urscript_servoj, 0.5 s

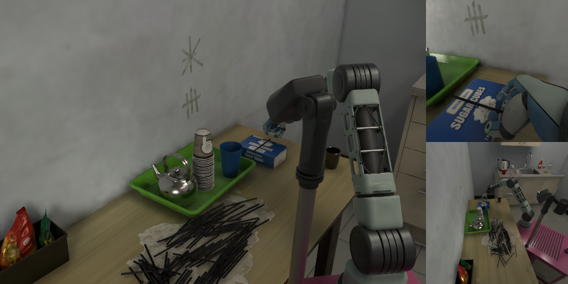R joints 1 36 -3 90 60 68 -65, 912 64 76, -45 45 -77, 71 70 0, 12, tips 14 22 91, 15 57 92, 5 37 63, -8 34 56, -18 32 50. Camera -521 488 852, 87 -12 -48, -13 -99 0
servoj([0.0180, 0.6299, -0.0441, 1.5656, 1.0418, 1.1953, -1.1340])
rq_move(216)
set_thumb([0.014, 0.022, 0.091])
set_index([0.015, 0.057, 0.092])
set_middle([0.005, 0.037, 0.063])
set_ring([-0.008, 0.034, 0.056])
set_little([-0.018, 0.032, 0.050])

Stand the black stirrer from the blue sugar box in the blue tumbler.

servoj([-0.0108, 0.6543, -0.0565, 1.5703, 1.0689, 1.1701, -1.1558])
set_ring([-0.008, 0.035, 0.056])
set_little([-0.017, 0.032, 0.050])
